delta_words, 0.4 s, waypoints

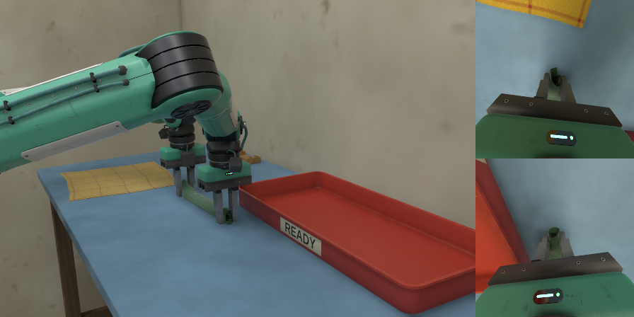R -38 385 991, 0 100 0, -89 0 -46, 22. L -152 385 1188, 0 100 0, 89 0 46, 22. Base. Camera 397, -1 25 97, 100 3 0

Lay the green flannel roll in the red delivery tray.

R down 2 near 1 tipaway 0 close 6 L left 1 down 1 tipaway 0 close 6 B500500500
